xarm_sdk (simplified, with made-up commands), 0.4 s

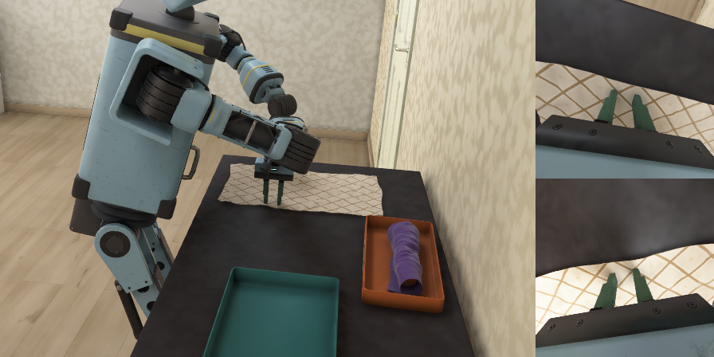R 317 108 16, 0 0 -100, -98 19 0, 28. L 361 350 19, 0 0 -100, 98 -19 0, 28. Base. Camera 102 -1611 827, 10 91 -39, 99 -9 5
right.set_servo_cartesian([317.3, 108.4, 16.2, 179.8, 0.0, -101.0])
right.set_gripper_position(217)
left.set_servo_cartesian([360.9, 350.2, 18.6, 179.8, 0.2, 79.2])
left.set_gripper_position(215)
base.move(0.0, 0.0, 0.0)

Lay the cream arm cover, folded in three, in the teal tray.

right.set_servo_cartesian([317.5, 108.4, 8.8, 179.8, 0.1, -101.0])
left.set_servo_cartesian([361.4, 350.4, 11.3, 179.7, 0.2, 79.1])
base.move(0.0, -0.1, 0.0)
